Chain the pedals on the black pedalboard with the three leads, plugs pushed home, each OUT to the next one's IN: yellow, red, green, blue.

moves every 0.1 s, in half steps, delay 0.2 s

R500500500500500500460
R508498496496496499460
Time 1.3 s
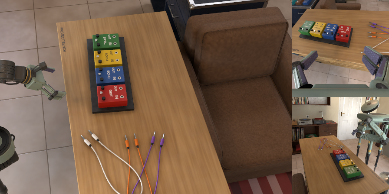C554 R435827506566568533539507408120e332848505

R520494492490488497460
R532490487485482495460
R539488483479476493460
R544490481475472492460e527434507
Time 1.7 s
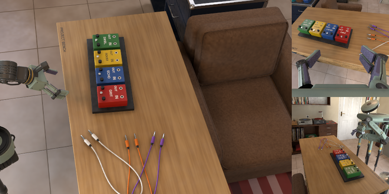C554 R438826505565568534544502410104e333845506

R547494479475472492460e528434505
R547496479475470492460
R544498481477470493460
R544500481477470493465
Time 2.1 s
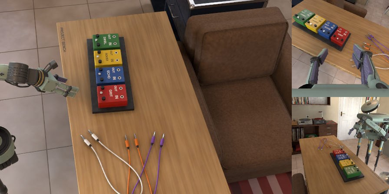C554 R448825500562571534561484422068e339832508

R543500483478472491500
R543502483478470491500e533448496
R543504483478470491500e533448494
R543504483478470491500e549464505
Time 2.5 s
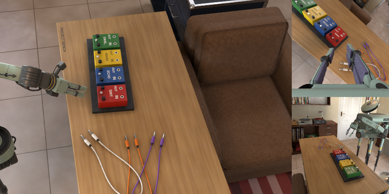C554 R457825497558573535575469442031e347820509

R541504484478470491500e562484518
R541506484478468491500e570492523
R542506482480468491500e571492521
R543508483480468491500e574496518
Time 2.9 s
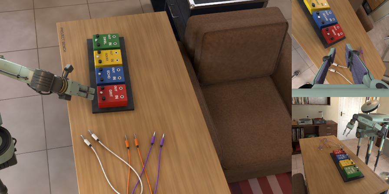C554 R466826493555576536583456466028e357812510

R543508484480468491500e573500515
R540510486482468492500e573504515
R540508486482468492500e573506513
R540510486480468489500
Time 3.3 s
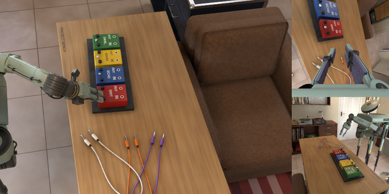C554 R475827490551578537585448494028e372811514

R542512486480466489500
R540512486482466490500
R538510485482468490500
R538512485482468490500e552494494
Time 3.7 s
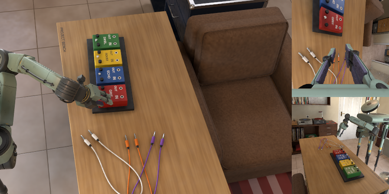C554 R484830487547580537579443522028e385810515

R540512488482466490500e563510499
R540512488484466491500e560508496
R538514487484466491500e549496491
R538514487484466491500e542490486
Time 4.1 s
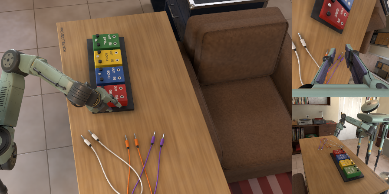C554 R492832484543582538567443548028e397809514

R537514489484466491500
R535514488484466491500
R535514488485466489500
R535514490487466489500
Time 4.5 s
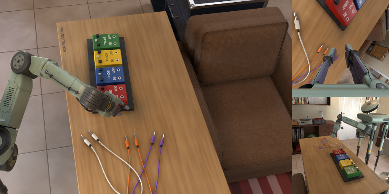C554 R501835481538584538548446569028e407808511

R535516490486466491500
R535516490486466491500e537494483
R533516490487466489500
R533514490489466490500
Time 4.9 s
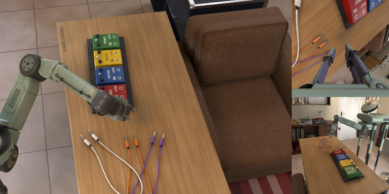C554 R508839479534586539525452584028e416807508

R532516491489464490500
R532518491489464490500
R530518491489466490500
R528516490489466490500e530502485
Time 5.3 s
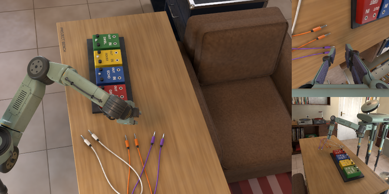C554 R515842477530587539498459591028e424807505

R528518492489464488500e529500482
R528518492489464488500
R528518492490464491500
R528518492490464491500
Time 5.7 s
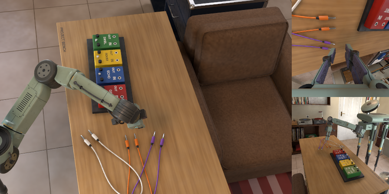C554 R521846475526588540471468590028e431808501

R526520492491464489500
R523520493491464489500
R523520493491464489500e527506481
R523520493493462489500
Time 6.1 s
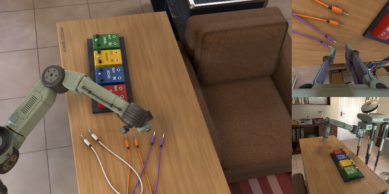C554 R527850474522589540446477581028e438810497

R521518494493462489500
R519520493493464489500
R518520495493464489500
R514522496495464490500
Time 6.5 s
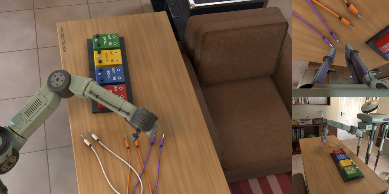C554 R532854472517590540424486564028e443812494

R512522495494464492500e519508485
R509520497494466492500e514506488
R507516498495470490500e511506493
R503514499496476492500
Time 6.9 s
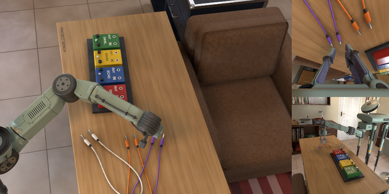C554 R535859471513591540409494542028e448815491

R501508498499484496500
R500504500499490497500
R500502500
hold
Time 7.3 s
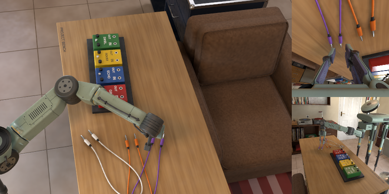C554 R535861471511591540404499527028e450817489

R500500500500500500500
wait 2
R501502498
R499518496500498500500
R499536496500494500500
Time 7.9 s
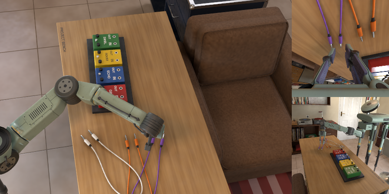C554 R535861471510591540403500525028e450817490

R499552497500492500500
R499558497500492500500
R501548498e505518504
R501532498e501508503
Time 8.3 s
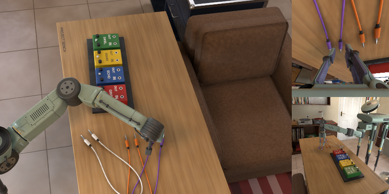C554 R535870471509591540402500521028e451820490

R500516500
R499508502
hold
hold
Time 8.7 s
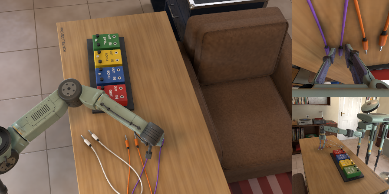C554 R535875470508591540402500520028e452823491

hold
R499504502
R499502502500500500472
hold
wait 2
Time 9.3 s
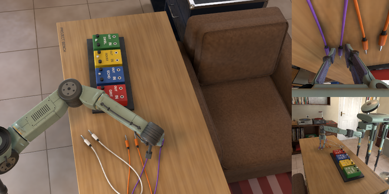C554 R535875470508591540402500520026e452823491

hold
hold
hold
hold
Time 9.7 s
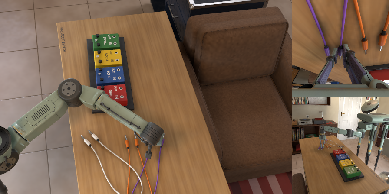C554 R535875470508591540402500520013e452823491

hold
hold
Re497486497
Re493464489
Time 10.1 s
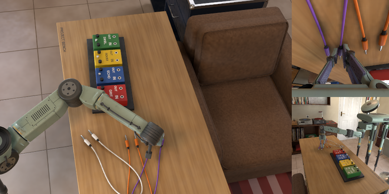C554 R535875470508591540402500520012e452823491

Re491448482
Re490444478
Re492446474
Re493458477
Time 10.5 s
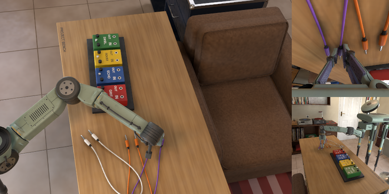C554 R535875471508591540402500520012e451817489

hold
hold
hold
R489482503498494493500e484496516
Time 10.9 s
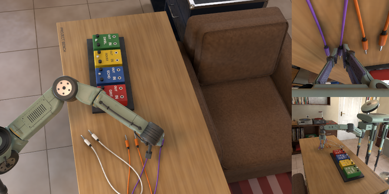C554 R535875471508591540402500520012e449808485

R477462505497488484500e466494533
R468442513495484477500e453496548
R467434517493480475500e449506553
R468432521492476472500e448516557
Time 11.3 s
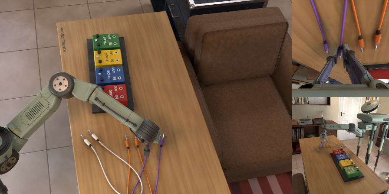C554 R532870471513591539401508515012e446807488

R470434522490476472500e454524552
R473436525488476471500e458534552
R474440527488476473500e457526543
R476442528486476472500
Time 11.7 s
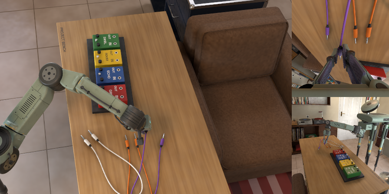C554 R525855475526589536404529498012e435810500

R477444526486478472500
R477446526485478474500
R478448529483478474500
R478452531483478474500e446502523
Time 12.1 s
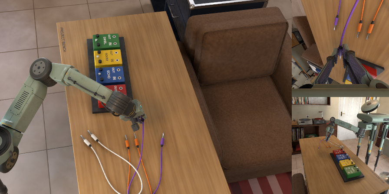C554 R520843481538586533414546478012e424813508

R478454531481480475500e446506523
R479454531479480474500e449512521
R479458531479480474500
R479462531479480474500
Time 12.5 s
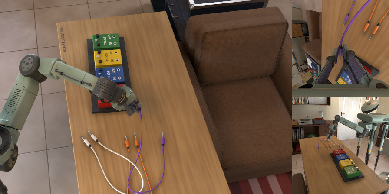C554 R515833487550582528429557459012e413814513

R479464533478482476500
R479468533476482476500
R479472533476482476500
R479476533476482477500e459532516
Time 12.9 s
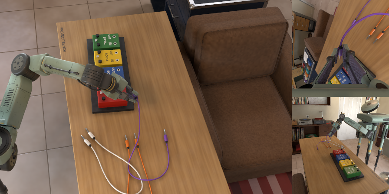C554 R510824494561576523447560440012e403819517

R478480535474484477500e457536516
R481486534473486479500e460540514
R481492534473486479500e472556514
R482494530475486479500e524612516
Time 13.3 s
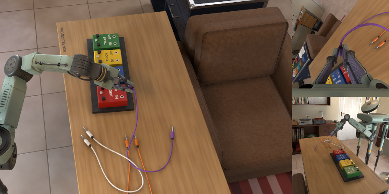C554 R506820501571568518466555424012e394826521

R485498527476488482500
R486510529476488484500
R481514532474488483500e617672469
R483532532468488481500e615670451
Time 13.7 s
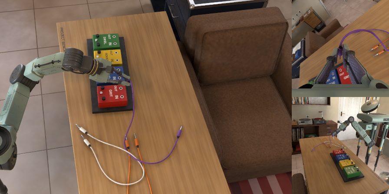C554 R502819508579560513481544412012e395844523

R487544534468488483500e576634447
R484550531470488482500e542616446
R484568531468490483500e523614442
R489580526469492484500e505610441
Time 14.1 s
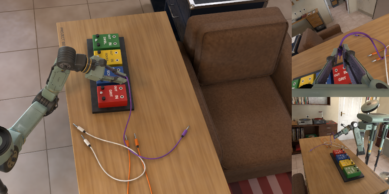C554 R498825515586551507493525403012e414876516

R494580519475494488500e488596446
R496570511480494491500e481576454
R498552508487496494500
R499530504
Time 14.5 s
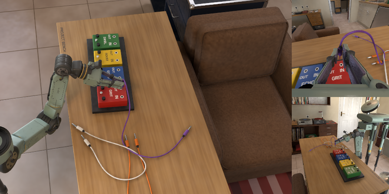C554 R496841520591542502500504400012e416899504

R500516500498500499500
hold
R500502500
hold
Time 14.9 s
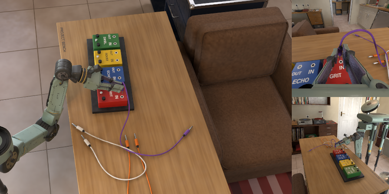C554 R496847520592540502502500400012e414907498

hold
hold
hold
R499508496496500499500
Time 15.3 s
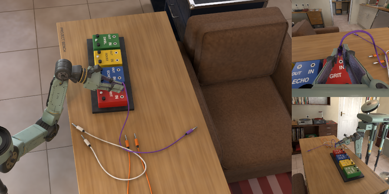C554 R496847520592540502502500400012e414907498

R497518495494500500500
R499520496
R501516498
R500516500
R500516500
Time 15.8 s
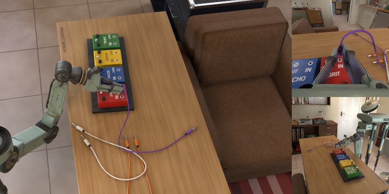C554 R495850520592540501502498400012e413909496

R500510500
hold
hold
hold
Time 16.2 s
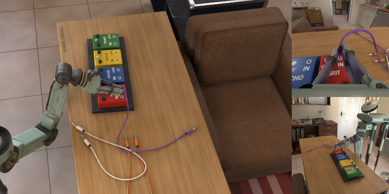C554 R495853520592540501502498400012e412911495

R500510500498502508500
R500520500499502516500
R500524500500500521500
R500530500498500525500
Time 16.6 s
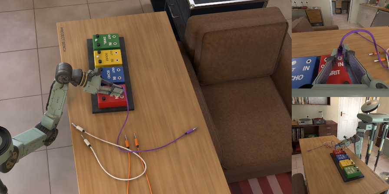C554 R495854520591542500501497400013e412911495

R500528500498500525500
R502530501498502525500e518482510
R503524499498502518500
hold
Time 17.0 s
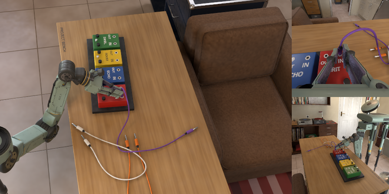C554 R495857520585553500502498400013e414907498

hold
R503504499
R503496499e517492499
hold
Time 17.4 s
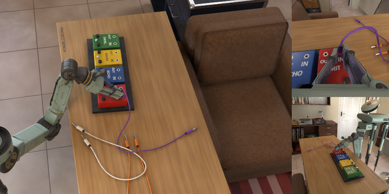C554 R495858520581558500501498400012e416905499

R501496498
hold
hold
R501496498500500500515
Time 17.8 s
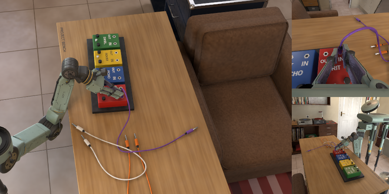C554 R495858520580560499501497400012e418904499

hold
hold
hold
hold
hold
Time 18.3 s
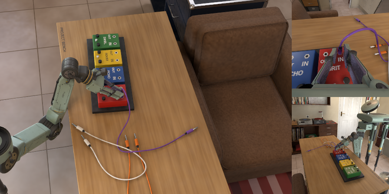C554 R495857520580560499501497400024e418904499

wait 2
R485490500507504498500
R468478500514510496500
R457466503521514494500
R459462504523516493500e469484524
